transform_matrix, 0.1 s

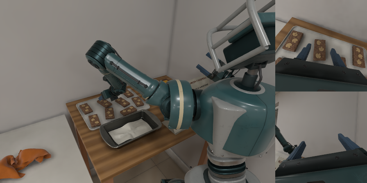R 417 4 321, 45 77 46, 75 -60 28, 110. L 430 544 68, 54 50 -68, 65 -76 -4, 66. Base. Camera -475 356 678, 85 0 -53, 1 -100 2
right matrix: -0.485 0.751 0.448 0.417 -0.219 -0.600 0.770 0.004 0.846 0.276 0.455 0.321; gripper: 0.110
left matrix: 0.532 0.649 0.544 0.430 0.419 -0.760 0.497 0.544 0.736 -0.036 -0.676 0.068; gripper: 0.066
base: 0.000 0.000 0.000

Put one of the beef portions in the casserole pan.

right matrix: -0.485 0.751 0.448 0.417 -0.218 -0.600 0.770 0.004 0.847 0.276 0.455 0.321
left matrix: 0.532 0.649 0.544 0.441 0.420 -0.760 0.496 0.553 0.735 -0.035 -0.677 0.049
